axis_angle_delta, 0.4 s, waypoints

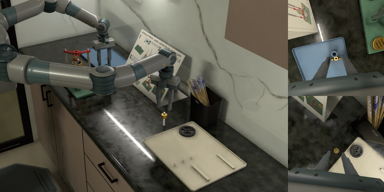R 697 -520 115, 0 1 -100, 50 -87 -1, 47. L 729 172 25, 0 0 -100, -100 8 0, 51. Base. Camera -242 -1807 1140, 46 72 -52, 85 -53 1

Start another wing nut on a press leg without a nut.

right position: 0.0 0.0 0.0
left position: -0.1 0.0 -0.6; rotation: -0.41 -0.91 -0.03 0.2
base: 0.0 0.0 0.0
